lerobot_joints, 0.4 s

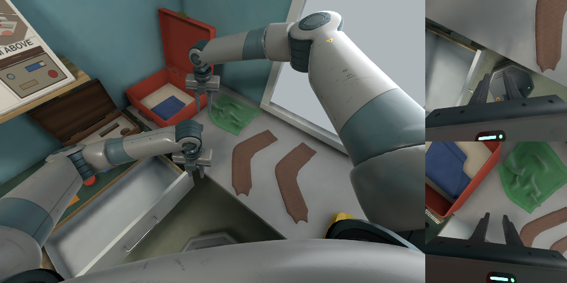R joints 92 11 -114 69 101 -68 69, 709 -53 363, 0 0 -100, -24 -97 0, 37. L joints 53 19 -80 117 57 -101 77, 429 15 283, -1 0 -100, -25 -97 1, 37. Torso joints 788. Base. Head -8 55. Camera 129 -10 937, 56 -8 -82, -14 -99 0
{"right_j1.pos": 92.1, "right_j2.pos": 11.4, "right_j3.pos": -114.1, "right_j4.pos": 69.1, "right_j5.pos": 100.8, "right_j6.pos": -68.4, "right_j7.pos": 69.2, "right_grip.pos": 29, "left_j1.pos": 53.0, "left_j2.pos": 19.1, "left_j3.pos": -80.3, "left_j4.pos": 116.8, "left_j5.pos": 57.1, "left_j6.pos": -101.4, "left_j7.pos": 76.8, "left_grip.pos": 29, "t1.pos": 788.3, "forward.pos": 0.0, "left.pos": 0.0, "turn_left.pos": 0.0, "pan.pos": -8.0, "tilt.pos": 55.0}

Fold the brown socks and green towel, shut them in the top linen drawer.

{"right_j1.pos": 92.1, "right_j2.pos": 11.5, "right_j3.pos": -114.1, "right_j4.pos": 69.2, "right_j5.pos": 100.8, "right_j6.pos": -68.4, "right_j7.pos": 69.3, "right_grip.pos": 29, "left_j1.pos": 53.0, "left_j2.pos": 19.1, "left_j3.pos": -80.4, "left_j4.pos": 116.9, "left_j5.pos": 57.0, "left_j6.pos": -101.5, "left_j7.pos": 76.9, "left_grip.pos": 29, "t1.pos": 788.3, "forward.pos": 2.8, "left.pos": -5.3, "turn_left.pos": -13.1, "pan.pos": -8.2, "tilt.pos": 55.0}
